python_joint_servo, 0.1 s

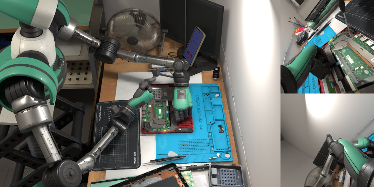R joints 34 48 -69 114 64 38 70, 422 20 226, 3 92 38, 98 -11 18, 0, tips 54 100 77, 23 46 56, 5 45 53, -12 42 46, -29 41 43. L joints 54 4 -34 57 60 -81 -69, 555 -10 10, 0 1 -100, 6 100 1, 1, tips 18 -35 106, 18 -59 108, 7 -43 74, -10 -40 65, -21 -39 59. Torso joints 226. Base. Camera 438 -1183 1246, -2 73 -68, 100 -3 -6
right.servo_j([0.595, 0.830, -1.210, 1.990, 1.121, 0.661, 1.218])
right.gripper.move(0.000)
right.move_thumb(0.054, 0.100, 0.077)
right.move_index(0.023, 0.046, 0.056)
right.move_middle(0.005, 0.045, 0.053)
right.move_ring(-0.012, 0.042, 0.046)
right.move_little(-0.029, 0.041, 0.043)
left.servo_j([0.934, 0.063, -0.595, 0.994, 1.041, -1.419, -1.196])
left.gripper.move(0.001)
left.move_thumb(0.018, -0.035, 0.106)
left.move_index(0.018, -0.059, 0.108)
left.move_middle(0.007, -0.043, 0.074)
left.move_ring(-0.010, -0.040, 0.065)
left.move_little(-0.021, -0.039, 0.059)
torso.move(0.226)
base.move(0.000, 0.000, 0.000)

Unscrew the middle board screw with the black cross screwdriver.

right.servo_j([0.332, 0.624, -1.030, 2.030, 1.415, 0.767, 0.588])
right.move_thumb(0.055, 0.100, 0.077)
right.move_index(0.023, 0.047, 0.056)
right.move_middle(0.005, 0.047, 0.052)
right.move_ring(-0.012, 0.044, 0.045)
right.move_little(-0.029, 0.042, 0.043)
left.servo_j([0.934, 0.061, -0.599, 0.979, 1.035, -1.413, -1.202])
left.gripper.move(0.003)
left.move_index(0.017, -0.062, 0.111)
left.move_middle(0.006, -0.044, 0.075)
left.move_ring(-0.010, -0.040, 0.066)
left.move_little(-0.021, -0.038, 0.059)
